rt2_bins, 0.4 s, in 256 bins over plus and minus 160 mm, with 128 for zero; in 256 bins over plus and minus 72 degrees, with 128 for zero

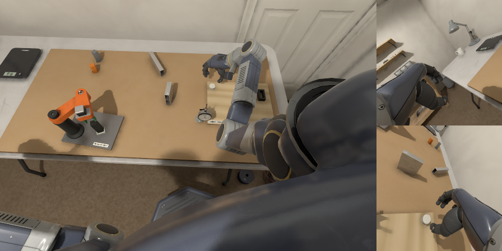R 539 -388 83, 10 -3 -99, 87 48 7, 49, tips 15 15 124, 24 79 125, 6 79 125, -10 41 66, -21 39 60. L 471 485 232, 42 29 -86, -71 -50 -51, 40, tips 15 -19 125, 24 -74 125, 6 -74 126, -10 -40 66, -21 -39 59. Base. Head -27 63. Camera 89 -29 708, 40 -21 -89, -46 -89 0

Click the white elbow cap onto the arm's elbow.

0 127 125 110 131 136 129 125 128 128 128 128 128 128 128 128 128 128 128 128 128 128 128 128 128 128 128 128 128 147 128 128 128 128 128 128 128 128 128 128 128 128 128 128 128 128 128 128 128 128
